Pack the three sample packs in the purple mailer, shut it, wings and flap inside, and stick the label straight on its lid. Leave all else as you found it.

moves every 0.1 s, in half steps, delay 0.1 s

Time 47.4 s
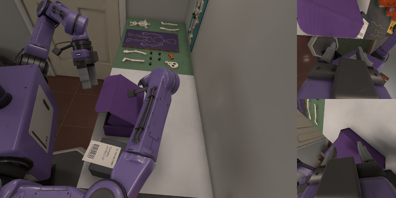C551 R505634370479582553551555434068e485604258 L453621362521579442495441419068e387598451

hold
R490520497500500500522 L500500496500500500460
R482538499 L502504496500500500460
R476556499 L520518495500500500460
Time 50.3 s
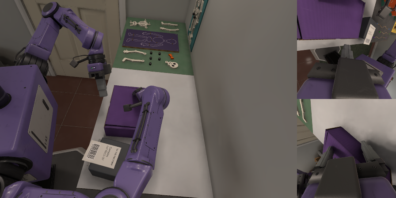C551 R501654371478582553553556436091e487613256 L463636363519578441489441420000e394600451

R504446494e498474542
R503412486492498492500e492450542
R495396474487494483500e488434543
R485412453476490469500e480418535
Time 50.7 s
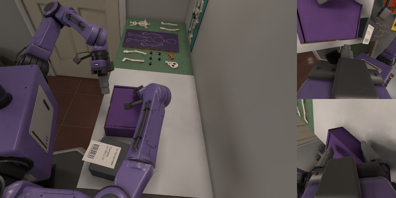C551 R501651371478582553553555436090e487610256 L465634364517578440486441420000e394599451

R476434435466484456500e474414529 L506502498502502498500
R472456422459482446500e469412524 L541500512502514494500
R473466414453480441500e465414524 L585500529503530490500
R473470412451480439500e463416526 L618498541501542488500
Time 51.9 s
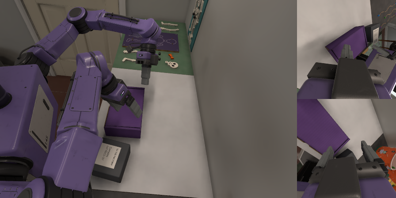C551 R490626338548587496576456452090e467575251 L507632380495578437440448439000e428598435

R477468437462484456500e456458530 L581502528501532490500
R479470443466486460500e460464530 L559502519500524492500
R477470445468486460500e458464530 L537502512500518494500
R475468443466486458500e454462528 L520504505
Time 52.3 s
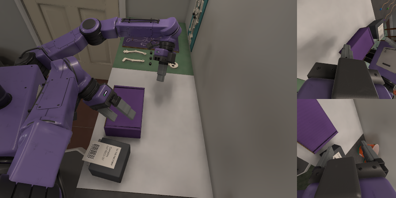C551 R487621328569571485565430470090e459568249 L522632386487578439427451452000e444602419

R477470447470488460500
R484478461479492473500
R491490477489496485500
hold
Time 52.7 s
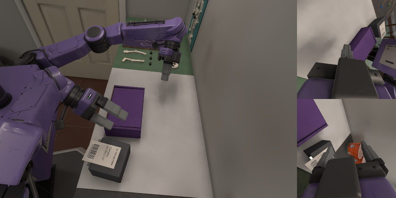C551 R484616321583552481550415486090e452563248 L526632387486578439424452456000e450604411

hold
hold
R496500496
hold
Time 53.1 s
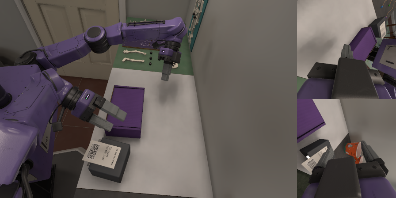C551 R483616320584550480549413488090e451563247 L526633387486578439424452456000e450604410

R498500496
L486502495
hold
hold
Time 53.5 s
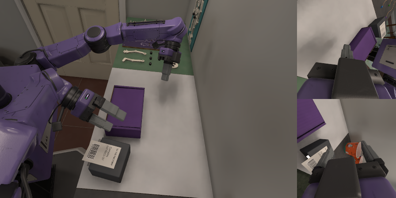C551 R483616320584550480549413488090e451563247 L526632387486578439424452456000e450604411

hold
hold
hold
B492500500
L488504495 B478500500
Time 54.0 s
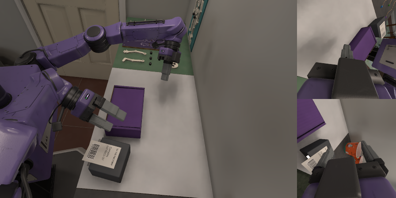C551 R483616320584550480549413488090e451563247 L526632387486578439424452456000e449603411

B461500500
B449500500
B443500500
B445500498
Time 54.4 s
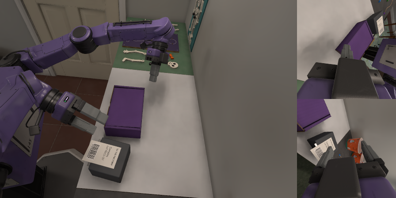C551 R467616315584550481549413488090e438563245 L509632383487579440424453455000e436604409

L501514514 B455500498
L510520529 B471500500
L511514517 B488500501
L510504497
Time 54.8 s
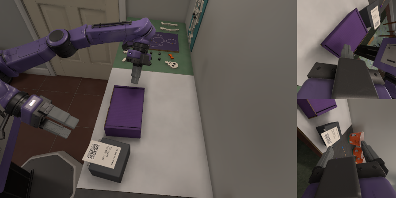C551 R451615313584550480548413489090e421562245 L493633380487578439424452456000e419606403

L511500491502500498500
hold
hold
hold
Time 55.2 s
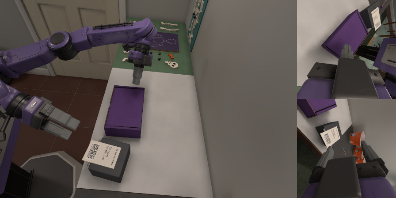C551 R452616312584550480549414488090e421562244 L494633379487579440424453455000e420606401

hold
hold
hold
hold
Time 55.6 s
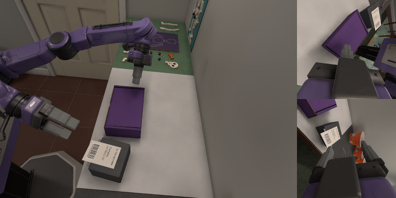C551 R452616312584550480549413488090e421562244 L494632379487579440424453455000e420606401

hold
hold
R500536500
R500572502
R502612502e531514550
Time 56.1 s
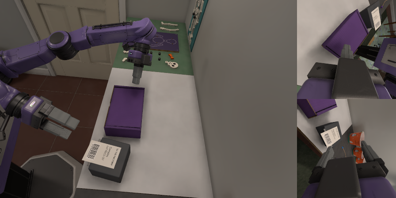C551 R452616312584550480549413488090e421562245 L494632379487579440424453455000e420606401

R504632502e541522562
R516630497e549530557
R530614494e552536541
R543586490e549538517
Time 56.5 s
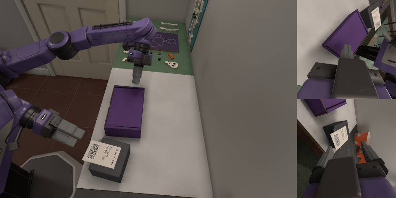C551 R453634312584550480548413488090e426565253 L494632379487579440424453455000e420606401

R549562489e544538498
R539538490
hold
hold
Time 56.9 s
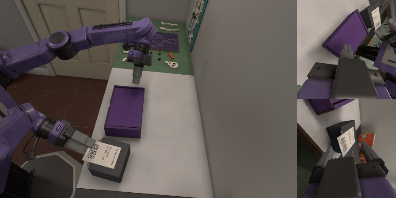C551 R459645311584550480549413488090e433570256 L494632379487579440424453455000e420606401

hold
hold
hold
hold
hold
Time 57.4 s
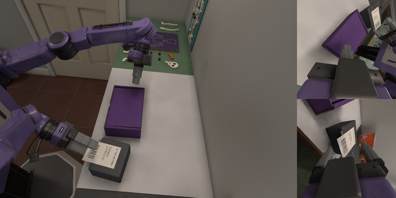C551 R460646310584550480549413488090e434571255 L494632379487579440424453455000e420606401

R500502502
R500502504
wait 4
R502502500500500500460
R502502500500500500460
R500502500500500500460
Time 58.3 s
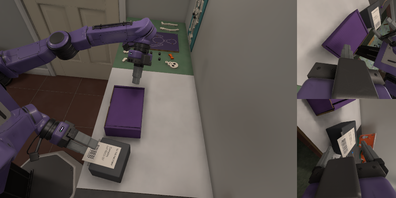C551 R460646311584550480549413488090e434571255 L494632379487579440424453455000e420606401

hold
hold
R500496500500500500460
R500476500500500500460
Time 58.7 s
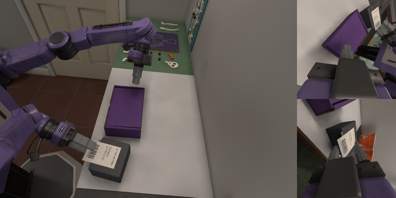C551 R460646311584550480549413488050e434571255 L494632379487579440424453455000e420606401

R500450498500500500467
R500428498e476482455
R502416502e474482455
R509424525500496500500e485490475
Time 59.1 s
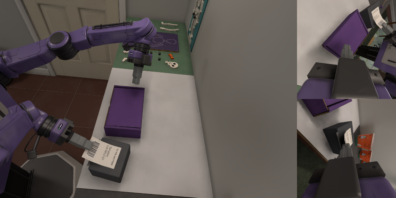C551 R461640311584550480549414488000e432569252 L494632379487579440424453455000e420606401

R521438551500494498500e498498504
R535462584500492500500e516512541
R546482609500488500500e530524568
R553496623500488500500e538534582
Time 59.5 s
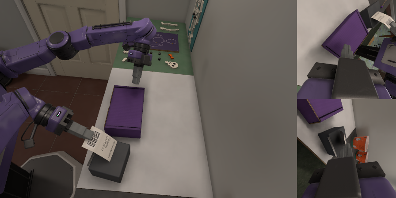C551 R463629316585550482549414489000e431569251 L494632379487579440424453455000e420606401

R555504631500486498500e539542588
R557506633500486498500e535550590
R557508633500484498500e531556590
R557508633500484500500e527560588
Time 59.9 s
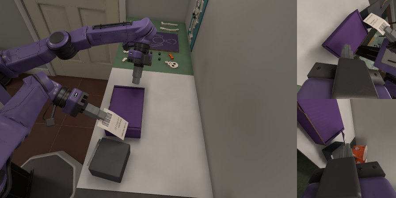C551 R471628335586550487550414493000e437574264 L494632379487579440424453455000e420606401

R553508631500484500500e521560585
R548508615e514554577
R537506594502490498500e507546562
R525506561502492498500
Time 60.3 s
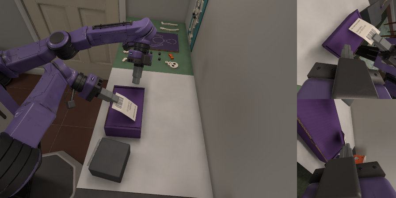C551 R479629355586551493550414496000e440583278 L494632379487579440424453455000e420606401

hold
hold
R502502504
hold
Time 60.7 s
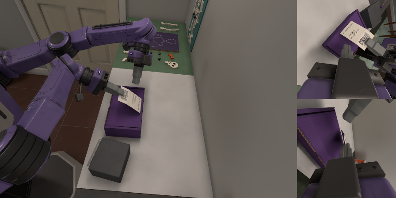C551 R483630363586550496550413497000e441587283 L494632379487579440424453455000e420606401

hold
R490522501500498500500
R480540503 L498504494
R472556504 L500516472
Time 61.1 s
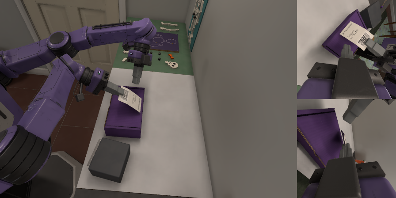C551 R483630363587550496550413497000e441588283 L494632379487579440424453455000e420606401

R470560504e499510516 L501530444
R472560502e501512516 L502544418
R478558501e503516514 L505552404
R486552499 L505556406
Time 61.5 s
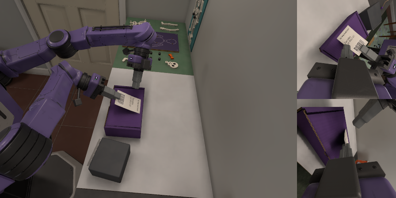C551 R478638364587550497550413498000e441589285 L494635373487579440424453455000e419606403

R490544499 L504556418
R494532500 L503552444
L502544468
L501530486
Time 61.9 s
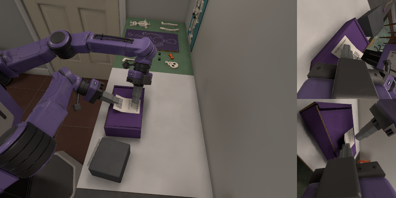C551 R476645363587550497550413498000e441591287 L495644360487579440424453455000e419607403

L498518496
hold
L498508500500500502500
hold
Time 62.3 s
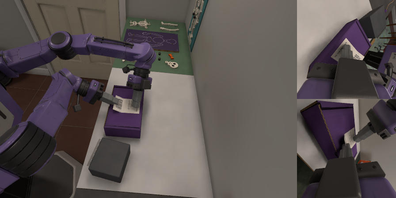C551 R476646363587550497550413498000e441591287 L495647359487579440424453455000e419608404

hold
L500506500
hold
hold
hold
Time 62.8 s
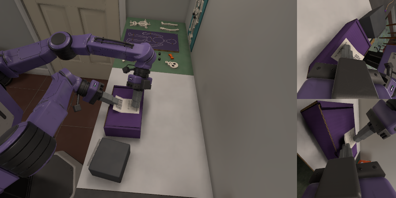C551 R476646363587550497550413498000e441591287 L495647359487578439424453455000e419608403

R502500500500500500510 L496492500
R502498500500500500509 L488482499
L462480502
L438488503
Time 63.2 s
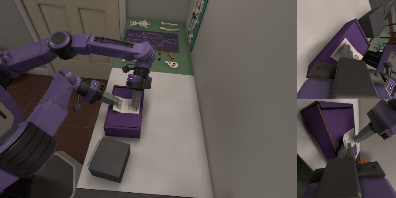C551 R476646363587550497550413498009e441591287 L494645358487579440424453455000e419608404

L440510503
R496500500 L458526502
R476488501 L480528501
R458474494 L494516500
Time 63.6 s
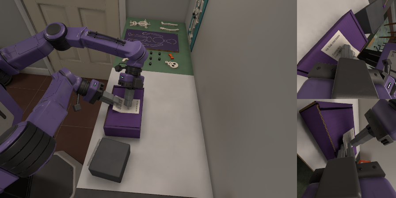C551 R476645364587550497550413498009e441591287 L487645359487579440424453455000e413604413

R450456467e486454469 L494494500e496502508
R456444431e492444435 L486482499e489494511
R474438398500500500500e499438400 L462480500
R485436379e501440380 L440490501500500500500
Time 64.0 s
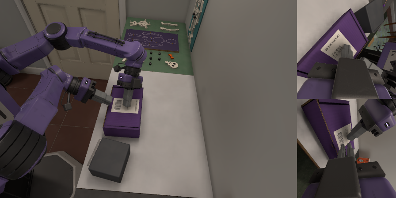C551 R470640360587550497550413498009e439586284 L486646359487578439424453455000e412605415

R492442383e498450384 L442510501
R493452403e495464400 L460526502
R498470436 L482528503
L496514502
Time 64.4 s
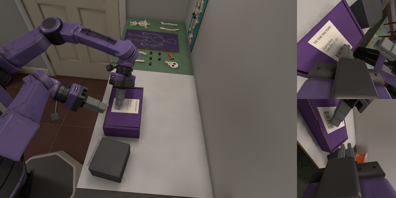C551 R468630342587550498550413498009e439578267 L477646359487579439424453455000e406603421

L498478500
R500500494 L498448500
L500444500
hold
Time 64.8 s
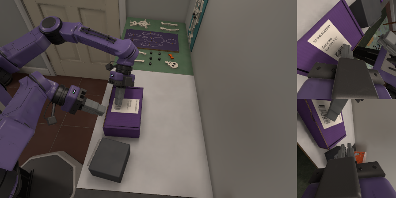C551 R468629339587550497550413498009e439577263 L477643359487578439424453455000e405603422

L500484498
hold
hold
hold
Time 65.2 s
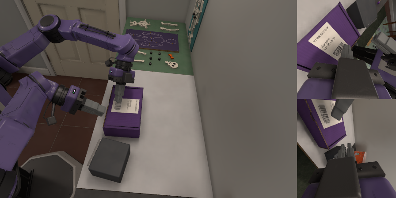C551 R468629339587550497550413498009e439577263 L477639359487578439424453455000e405601421

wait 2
L502504502
hold
L502504502
hold
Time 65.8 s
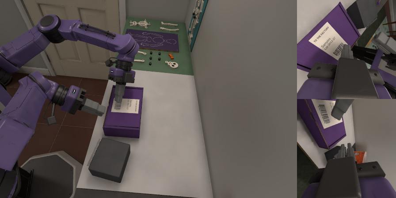C551 R468629339587550497550413498009e439577263 L477639360487578439424453455000e405601421

hold
R499484480500500500540 L501486520500500500540
R498466460500500500540 L502466540500500500540
R497454446500500500534 L502444564500500500540
R497456446 L502430576500500500523
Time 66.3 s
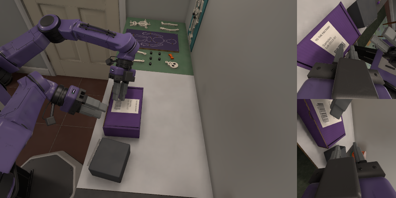C551 R468627337587550497550413498049e438576260 L478638362487578439424453455037e405600421

R496468462e493492454 L501424584
L501424586
R500494492 L502434578
L503448562
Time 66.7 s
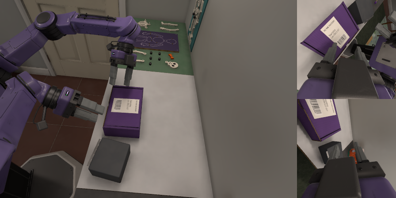C551 R467621330587550497550413498049e437574252 L478628372487578439424453455060e403597421

L502468540
hold
hold
hold
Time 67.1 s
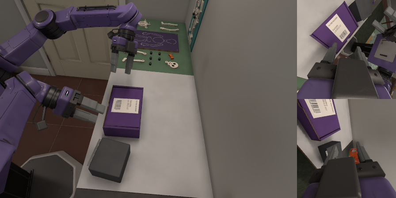C551 R467621330587550497550413498060e437574252 L479620382487578439424453455060e404595420

hold
hold
hold
hold
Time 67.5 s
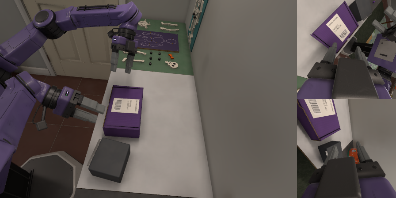C551 R467621330587550497550413498060e437574252 L479620382487578439424453455060e404595419

hold
hold
hold
hold
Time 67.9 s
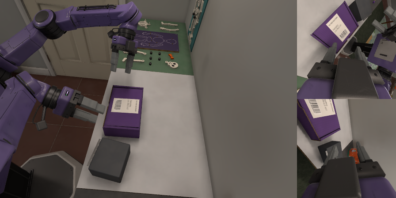C551 R467621330587550497550413498060e437574252 L479620382487578439424453455060e404595419

done
